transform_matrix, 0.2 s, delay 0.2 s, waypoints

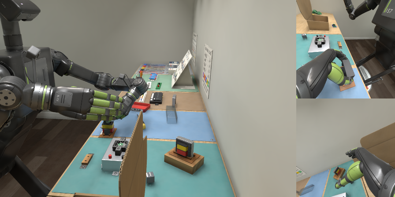R 476 -307 335, 43 80 -41, 90 -42 11, 96, tips 15 -12 123, 21 106 124, 4 106 125, -13 107 122, -28 104 102. L 356 129 93, -70 -1 -71, -3 100 2, 59, tips 14 -8 124, 23 -82 125, 7 -83 125, -11 -43 56, -22 -42 51. Base. Camera 665 -892 551, -11 94 -33, 99 11 0
right matrix: 0.086 0.899 0.430 0.476 0.415 -0.424 0.805 -0.307 0.906 0.109 -0.410 0.335; gripper: 0.096; thumb: 0.015 -0.012 0.123; index: 0.021 0.106 0.124; middle: 0.004 0.106 0.125; ring: -0.013 0.107 0.122; little: -0.028 0.104 0.102
left matrix: -0.710 -0.030 -0.704 0.356 -0.036 0.999 -0.006 0.129 0.703 0.021 -0.710 0.093; gripper: 0.059; thumb: 0.014 -0.008 0.124; index: 0.023 -0.082 0.125; middle: 0.007 -0.083 0.125; ring: -0.011 -0.043 0.056; little: -0.022 -0.042 0.051
base: 0.000 0.000 0.000

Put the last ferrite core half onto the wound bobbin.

right matrix: 0.086 0.899 0.430 0.476 0.416 -0.424 0.804 -0.307 0.905 0.110 -0.410 0.335
left matrix: -0.713 -0.028 -0.700 0.356 -0.030 1.000 -0.009 0.129 0.700 0.015 -0.714 0.084; gripper: 0.045; thumb: 0.018 -0.038 0.119; index: 0.023 -0.068 0.123; middle: 0.006 -0.068 0.122
